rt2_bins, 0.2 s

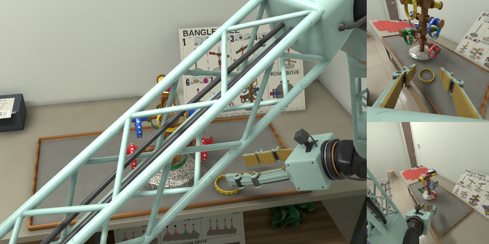R 598 -520 889, 60 60 -53, 71 -71 0, 82. Camera -222 -197 1642, 80 -16 -57, -19 -98 1

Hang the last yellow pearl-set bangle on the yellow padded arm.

0 130 130 123 128 128 128 136
